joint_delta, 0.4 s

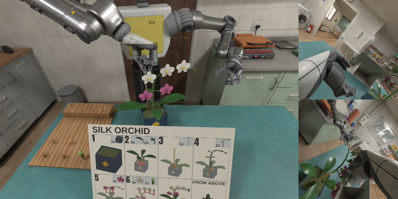R joints 118 62 -113 112 -36 27 121, 518 -15 319, 24 8 -97, -7 100 6, 0, tips 17 44 135, 19 56 136, 7 47 76, -11 44 68. L joints -44 71 12 140 55 -1 86, 422 352 201, 34 -90 -26, -93 -36 0, 61, tips 12 -12 134, 25 -90 135, 6 -89 135, -11 -44 71. Torso joints 776. Base. Camera 1025 -40 593, -78 4 -63, 8 100 -5

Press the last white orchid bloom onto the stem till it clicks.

R499498501497502504499500t502516494i502484494m500500495r500501495 L501501501500501499501501t500500500i500500500m500500500r500500500 T499 B500500500
